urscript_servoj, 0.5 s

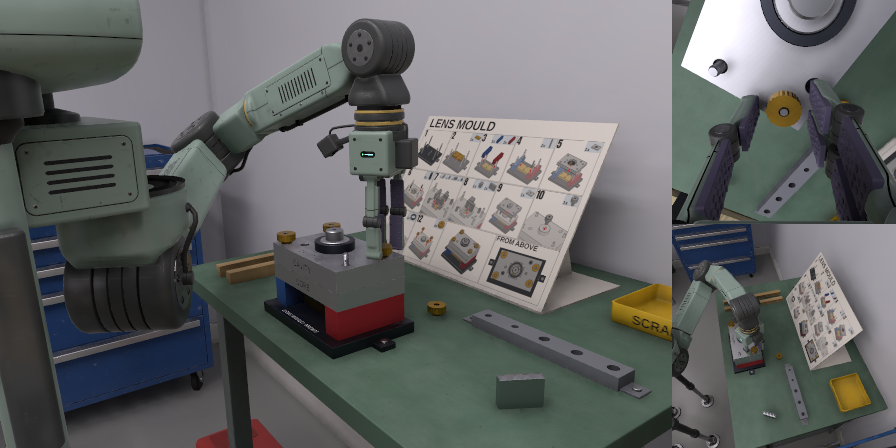R joints -56 104 55 124 57 109 162, 538 -49 982, 0 0 -100, 87 49 0, 40. Torso joints 569. Base. Camera 76 -605 1188, 56 79 -24, 81 -58 -4
servoj([-0.9844, 1.8106, 0.9588, 2.1728, 0.9976, 1.9059, 2.8338])
rq_move(170)
set_torso([0.569])
set_base([0.000, 0.000, 0.0000])

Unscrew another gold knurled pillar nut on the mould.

rq_move(210)
set_base([0.000, 0.000, 0.0001])
